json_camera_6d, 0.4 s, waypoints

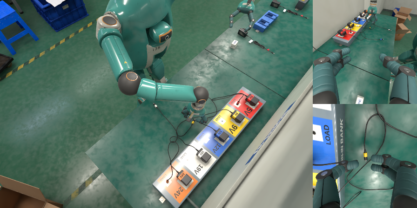R 195 80 1080, 4 50 86, -85 -44 30, 25, tips 0 -21 129, 12 20 131, -12 20 131. L 461 -430 1156, -33 94 4, -92 -33 22, 68, tips 0 43 145, 12 -42 146, -12 -42 146. Base. Camera 1841, -3 -50 -86
{"right": {"position": [0.195, 0.080, 1.080], "rotation": [-0.527, 0.745, -0.410, -0.849, -0.438, 0.295], "gripper": 0.025, "thumb": [0.000, -0.021, 0.129], "index": [0.012, 0.020, 0.131], "middle": [-0.012, 0.020, 0.131]}, "left": {"position": [0.461, -0.430, 1.156], "rotation": [-0.225, -0.038, -0.974, -0.917, -0.331, 0.224], "gripper": 0.068, "thumb": [0.000, 0.043, 0.145], "index": [0.012, -0.042, 0.146], "middle": [-0.012, -0.042, 0.146]}, "base": [0.000, 0.000, 0.000]}

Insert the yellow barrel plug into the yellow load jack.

{"right": {"position": [0.186, 0.115, 1.120], "rotation": [-0.500, 0.758, -0.418, -0.865, -0.416, 0.282], "gripper": 0.025, "thumb": [0.000, -0.022, 0.130], "index": [0.012, 0.020, 0.131], "middle": [-0.012, 0.021, 0.131]}, "left": {"position": [0.461, -0.430, 1.156], "rotation": [-0.225, -0.038, -0.974, -0.917, -0.331, 0.224], "gripper": 0.068, "thumb": [0.000, 0.042, 0.145], "index": [0.012, -0.042, 0.146], "middle": [-0.012, -0.042, 0.146]}, "base": [0.000, 0.000, 0.000]}
